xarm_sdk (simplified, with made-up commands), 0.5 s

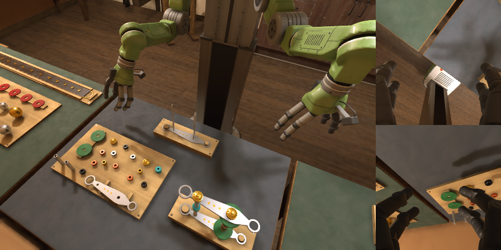R 490 -251 969, 45 -21 -87, 43 90 0, 71, tips 18 -47 147, 18 41 147, -18 41 147, -18 -41 147. L 421 394 1081, 0 0 -100, 59 -81 0, 126, tips 18 74 147, 18 -74 147, -18 -74 147, -18 74 147. Base. Camera 900 250 1540, -58 -27 -77, -43 90 1
right.set_servo_cartesian([490.4, -250.7, 969.2, 179.8, 29.6, 154.7])
right.set_gripper_position(481)
right.move_thumb(18.4, -46.7, 146.9)
right.move_index(18.4, 40.7, 146.6)
right.move_middle(-18.4, 41.4, 146.8)
right.move_ring(-18.4, -41.3, 147.0)
left.set_servo_cartesian([421.1, 394.3, 1081.2, 180.0, 0.1, 36.2])
left.set_gripper_position(850)
left.move_thumb(18.4, 74.0, 146.6)
left.move_index(18.4, -74.1, 146.5)
left.move_middle(-18.4, -74.1, 146.5)
left.move_ring(-18.4, 74.1, 146.5)
base.move(0.0, 0.0, 0.0)

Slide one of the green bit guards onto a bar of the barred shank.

right.set_servo_cartesian([490.7, -283.9, 926.0, 179.5, 35.0, 150.7])
right.set_gripper_position(455)
right.move_thumb(18.4, -41.8, 146.9)
right.move_index(18.4, 41.7, 146.5)
right.move_middle(-18.4, 42.4, 146.8)
right.move_ring(-18.4, -42.3, 147.0)
left.set_servo_cartesian([421.2, 394.5, 1081.1, 180.0, 0.1, 36.2])
